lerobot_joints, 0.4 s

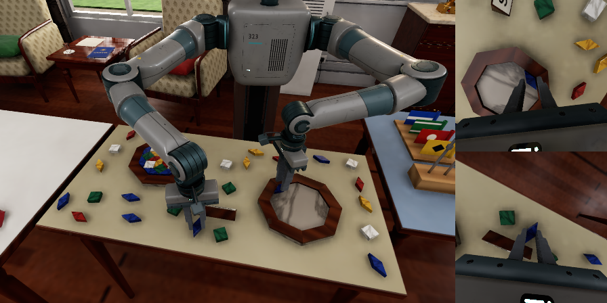R joints 87 33 -96 77 -91 82 -144, 714 -235 34, 0 0 -100, 14 -99 0, 23. L joints 92 20 -101 102 -90 79 8, 568 33 50, 0 0 -100, -96 -27 0, 30. Torso joints 645. Base. Camera 1112 -145 695, -73 0 -68, -1 100 1
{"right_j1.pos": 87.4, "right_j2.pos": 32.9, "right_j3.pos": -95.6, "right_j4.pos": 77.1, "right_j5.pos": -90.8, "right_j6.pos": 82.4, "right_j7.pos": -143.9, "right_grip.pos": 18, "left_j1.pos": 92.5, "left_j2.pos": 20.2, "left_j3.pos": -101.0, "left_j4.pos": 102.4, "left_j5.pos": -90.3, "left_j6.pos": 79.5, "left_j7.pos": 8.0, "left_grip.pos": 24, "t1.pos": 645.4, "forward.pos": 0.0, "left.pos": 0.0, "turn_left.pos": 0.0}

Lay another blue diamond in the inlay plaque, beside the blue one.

{"right_j1.pos": 89.9, "right_j2.pos": 30.0, "right_j3.pos": -94.5, "right_j4.pos": 82.5, "right_j5.pos": -89.6, "right_j6.pos": 85.2, "right_j7.pos": -137.9, "right_grip.pos": 1, "left_j1.pos": 95.1, "left_j2.pos": 25.5, "left_j3.pos": -99.8, "left_j4.pos": 111.9, "left_j5.pos": -88.6, "left_j6.pos": 81.1, "left_j7.pos": 16.8, "left_grip.pos": 40, "t1.pos": 645.4, "forward.pos": -0.1, "left.pos": 0.1, "turn_left.pos": 0.0}
